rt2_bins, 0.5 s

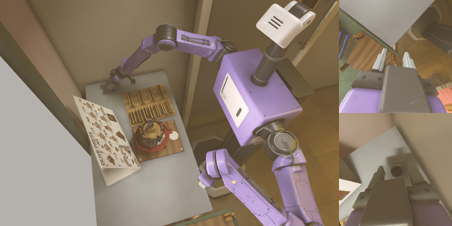R 643 -482 74, 60 -22 -77, -36 -93 -1, 66. L 330 262 260, 0 0 -100, -87 -49 0, 47. Base. Camera 541 406 1085, -16 -49 -86, -96 28 2

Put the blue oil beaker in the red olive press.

0 128 128 128 127 128 129 75 128 128 128 128 128 128 128 128 128 128
